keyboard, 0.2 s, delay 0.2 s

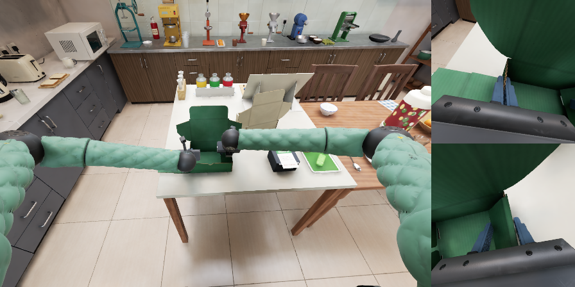R 60 701 625, -4 90 44, 100 3 4, 46. L -133 691 630, -5 57 82, 100 2 4, 2. Base. Head -2 45. Camera 744, 0 71 70, 100 0 0

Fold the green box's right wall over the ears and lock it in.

R> d2 s1 x38 L> d1 x2
